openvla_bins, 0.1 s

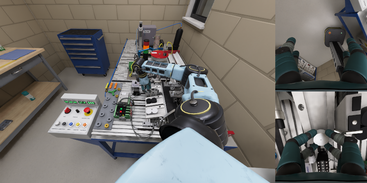R 79 -18 718, 32 67 67, -15 73 -66, 17, tips 19 -17 130, 19 17 130, -19 15 129, -19 -15 130. L -444 235 143, 0 70 72, 70 -51 50, 112, tips 19 66 131, 19 -66 131, -19 -66 131, -19 66 131. Base. Head -46 46. Camera 571, 0 -70 -72

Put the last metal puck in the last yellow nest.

123 117 116 128 128 128 4 128 128 128 128 128 128 128 128 128 128 128 128 128 128 128 128 128 128 255 128 128 128 128 128 128 128 128 128 128 128 128 128 128 128 128 128
